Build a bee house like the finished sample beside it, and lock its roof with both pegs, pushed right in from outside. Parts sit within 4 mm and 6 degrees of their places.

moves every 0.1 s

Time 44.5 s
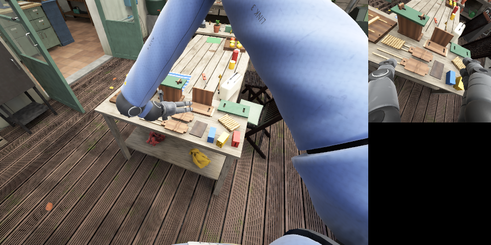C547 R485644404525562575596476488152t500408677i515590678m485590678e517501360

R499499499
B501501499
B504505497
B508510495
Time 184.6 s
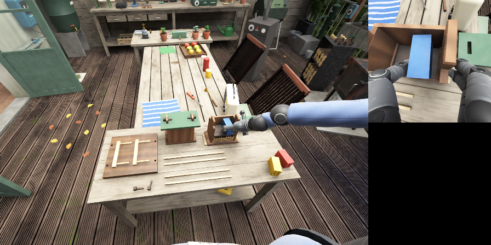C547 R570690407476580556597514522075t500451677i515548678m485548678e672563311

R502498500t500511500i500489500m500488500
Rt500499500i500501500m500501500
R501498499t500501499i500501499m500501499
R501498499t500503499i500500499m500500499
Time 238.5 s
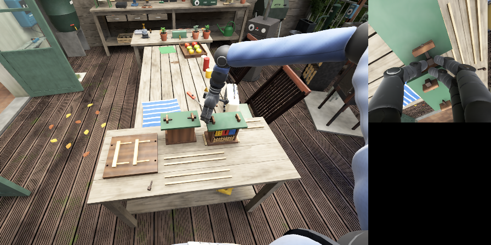C547 R530667407486599491461486409009t500483675i515520678m485509674e625543356

Rt500489501i500508500m500516503
Ri500506500m500514503
Rm500510502
Rt500498500
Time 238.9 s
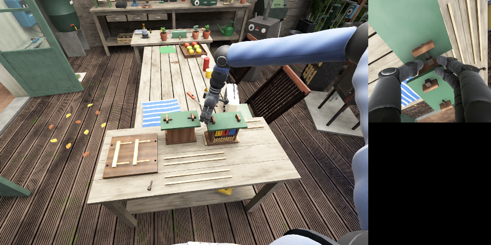C547 R530667407486599491461486409030t500473676i515526678m485524678e625543356

R495498498502498497500e490494505
R488498497505495493500
R483498499510493490500m500501500
R484498503514494491500
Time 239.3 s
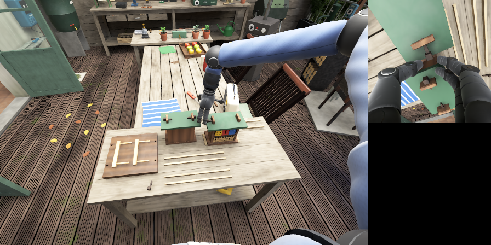C547 R526667408496600500466499406031t500472676i515527678m485526678e618539360

R490497507515496494500
R498495509514498498500
R505496508510499500500
R511498505505500501500
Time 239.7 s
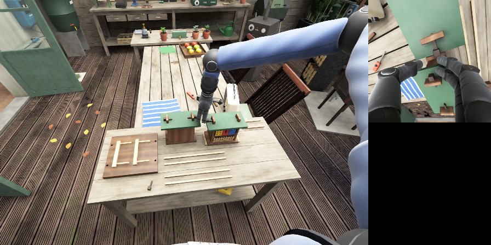C547 R526666412498599517469515406032t500472676i515527678m485526678e618537360

R512499502
R511498500
R508498500
R507498500
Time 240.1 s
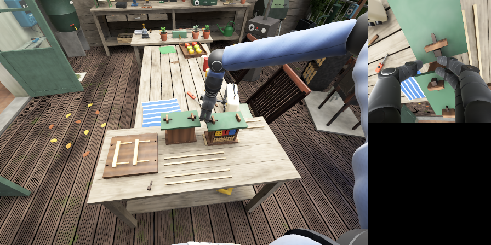C547 R531666413498599517469516406032t500472676i515527678m485526678e622537358

R505499499
hold
hold
hold
R492492498i500499499
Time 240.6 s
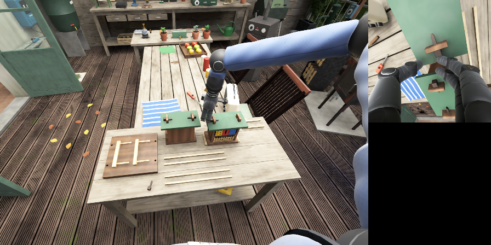C547 R532666413498599517469516406032t500472676i515527678m485526678e623538357

R485485495t500501500m500499500e491492504
R483474491i500499500e493485502
R484469486501502501500e497484499
R477483473501507503500
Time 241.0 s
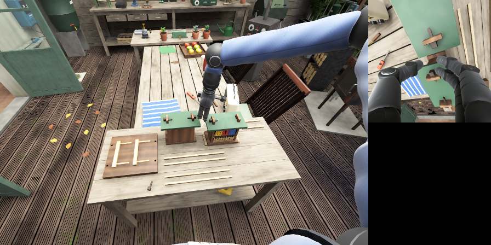C547 R526658409497598518468516407030t500473676i515526678m485525678e621532357

R468503460502512506500
R461517452502514507500
R459517450502515508500e488519509
R458517449502515509500
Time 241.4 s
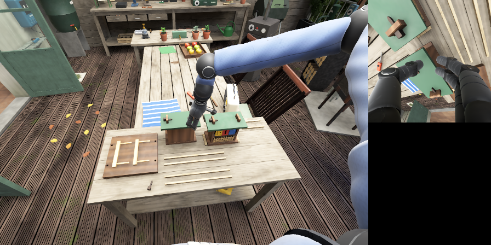C547 R511662392492597522449515415030t500473676i515526678m485525678e616537361

R458517449501515509500
R459517449501515509500
R459517449501515509500e470524514
R459517449500515510500e466524515
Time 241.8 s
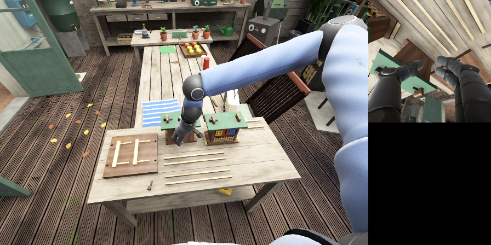C547 R494669371486595527430509429030t500473676i515526678m485525678e605546367

R459517450499515509500
R459519451497515507500
R458520451495515505500
R459524452492515502500
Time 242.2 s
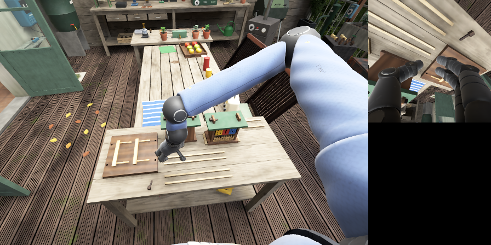C547 R478676351482595527416499446030t500473676i515526678m485525678e583555373

R460525454489515499500e436523508
R460527455486515495500
R461528456485514493500e433522500
R465530460485513492500e436511498
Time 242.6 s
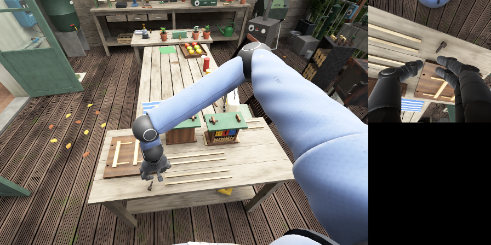C547 R462690332492599512406496466030t500473676i515526678m485525678e553567376

R471527468487511493500e447509495
R482525480492507495500
R492522490496503498500
R499512497
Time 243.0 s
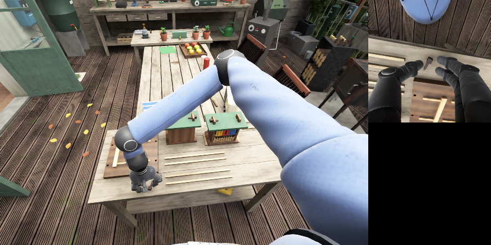C547 R455701323500600500403500477030t500473676i515526678m485525678e538572374

R500503499
hold
hold
hold
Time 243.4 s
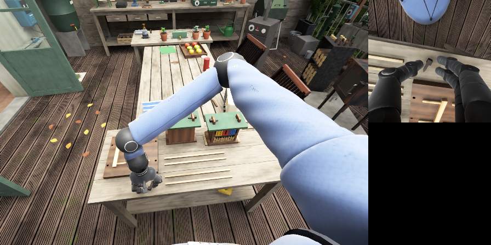C547 R454702323500600500403500477030t500473676i515526678m485525678e538573374

R499510499
R499521499500499500500
R499525499
R499520499
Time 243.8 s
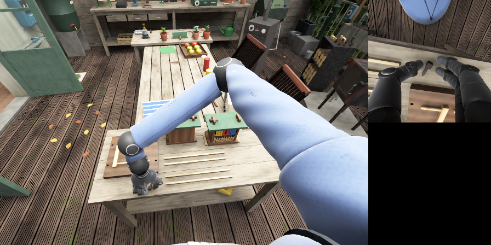C547 R454709323500600500403500476030t500473676i515526678m485525678e538579373

R499511499e500506499
R500504498
hold
hold
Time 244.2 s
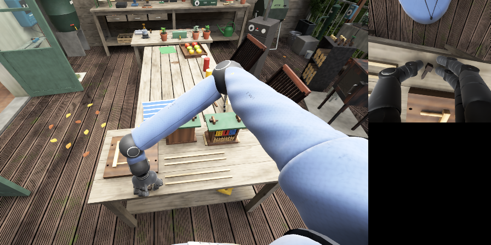C547 R454711323500600500403500476030t500473676i515525678m485525678e538580373

Rt500508500i500492500m500492500
Rt500511500i500488500m500489500
Rt500505500i500496500m500496500
Rt500505499i500495499m500496499
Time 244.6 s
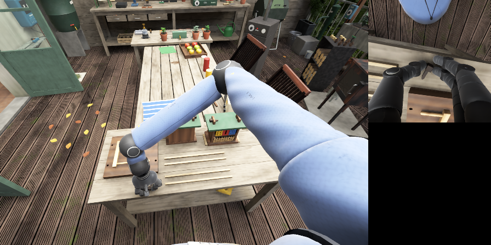C547 R454711323500600500403500476014t500481676i515518678m485518678e537580373

Rt500510496i500492497m500492497
Rt500514495i500489496m500489496
Rt500511496i500491497m500491497
Rm500491497
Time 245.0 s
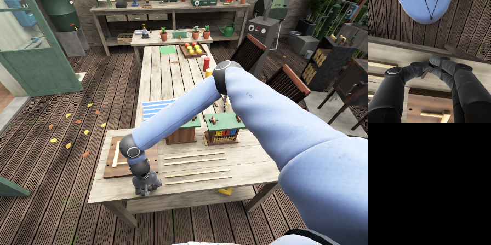C547 R454712323500600500403500476003t500486675i515508674m485516677e537580372

Rm500490497
Ri500499500m500489497
hold
hold
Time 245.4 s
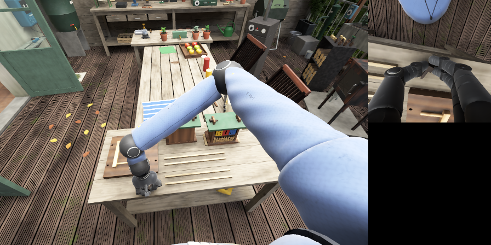C547 R454712323500600500403500476003t500486675i515507674m485516677e538580373

hold
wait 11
R499487500
R501472501501499500500
R509459505502496501500t500508497i500499500m500487495
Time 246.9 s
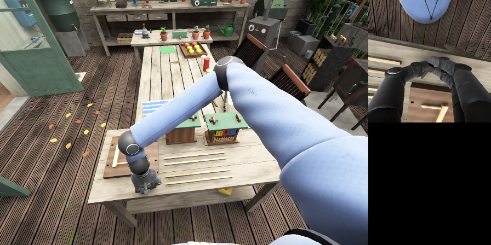C547 R455704323499600501403499475003t500486675i515507674m485516678e538576373

R520453510504492501500e525460508
R530451517507489502500e534454507
R536453521509487502500e542453506
R539454523509486502500e549456503
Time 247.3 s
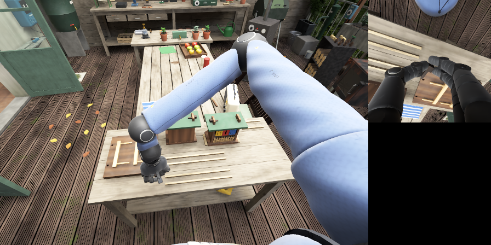C547 R468685331494599511409499459002t500486675i515506674m485516678e551559376

R539455523510485502500e552458499
R538455523510485502500e556459495
R538454524510486501500e558459491
R540456524510486500500e563463487
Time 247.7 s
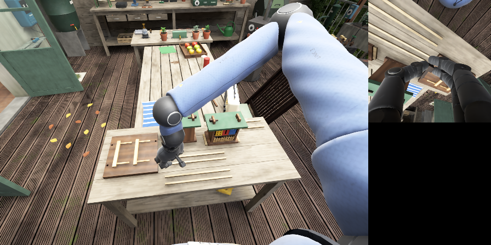C547 R484665342488597523419504441002t500486675i515506674m485516678e574540374

R542460525510485498500e567469484
R545465528508484496500e573473478
R547472530506483494500
R550481532503482492500
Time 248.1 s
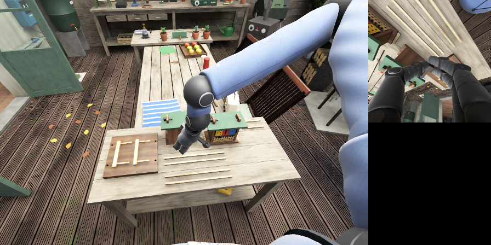C547 R503652354486595530436514424002t500486675i515506674m485516678e602528366

R551486533501482490500e567494469
R552493534499482488500e559494470
R552497534498481487500e549496472
R552499535497481487500e542499474
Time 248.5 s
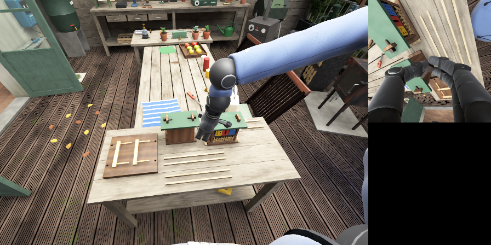C547 R525651369494597525462521410002t500486675i515506674m485516678e626526353

R553498535496481488500e537499475
R553499535496481488500e531498478
R553498534496480489500t500508498m500486494e525497480
R552499534495480489500
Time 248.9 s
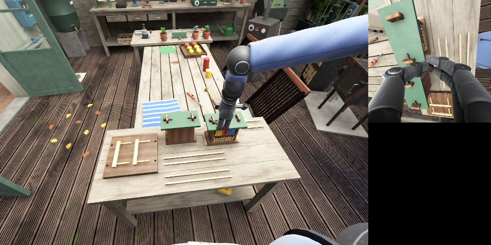C547 R548651383503598517492518402002t500486675i515506674m485516678e639525344

R553498535495481489500
R553498535494481489500e510498491
R553498534494480490500e505496494
R552498534493480490500e501496498
